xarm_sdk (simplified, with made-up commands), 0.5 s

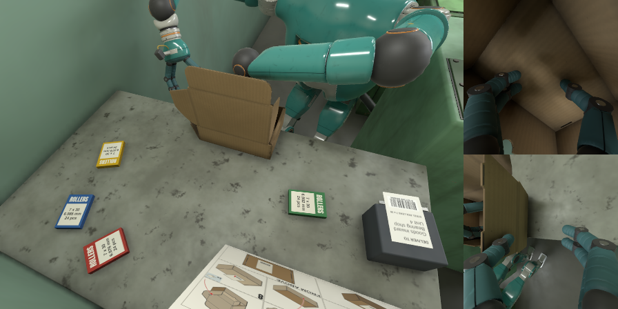R 525 -236 899, 22 47 -85, 43 -83 -35, 77, tips 0 -52 145, 12 42 147, -12 42 147. L 475 -19 819, -1 0 -100, 91 -40 -1, 62, tips 0 40 146, 12 -39 147, -12 -39 147. Base. Camera 853 309 1378, -39 -43 -81, -69 73 -5
right.set_servo_cartesian([525.5, -235.7, 898.5, -157.8, -22.7, 18.2])
right.set_gripper_position(521)
right.move_thumb(0.0, -52.3, 144.9)
right.move_index(11.5, 42.0, 146.5)
right.move_middle(-11.5, 42.3, 146.6)
left.set_servo_cartesian([474.5, -19.3, 819.2, -179.6, 0.1, 66.2])
left.set_gripper_position(419)
left.move_thumb(0.0, 40.3, 145.5)
left.move_index(11.5, -39.1, 146.6)
left.move_middle(-11.5, -39.0, 146.6)
base.move(0.0, 0.0, 0.0)

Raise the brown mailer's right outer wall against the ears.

right.set_servo_cartesian([543.4, -206.4, 925.4, -164.0, -16.0, 20.4])
right.set_gripper_position(412)
right.move_thumb(0.0, -40.2, 145.6)
right.move_index(11.5, 36.5, 146.7)
right.move_middle(-11.5, 36.5, 146.8)
left.set_servo_cartesian([473.9, -18.4, 806.2, -180.3, 0.1, 66.2])
left.set_gripper_position(404)
left.move_thumb(0.0, 38.5, 145.6)
left.move_index(11.5, -38.2, 147.7)
left.move_middle(-11.5, -38.9, 147.6)
